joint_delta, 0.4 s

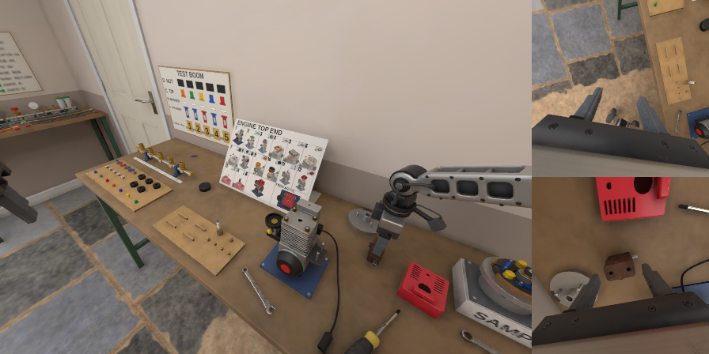R joints 97 62 -124 87 -84 63 156, 451 -395 73, 0 0 -100, -73 69 0, 74. L joints 97 77 -76 117 -94 100 -123, 410 361 313, 28 11 -95, 32 -95 -1, 62. Torso joints 449. Base. Camera 128 -14 542, 82 -13 -55, -16 -99 0

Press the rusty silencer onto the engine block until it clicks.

R468487499478499471492500 B500500500
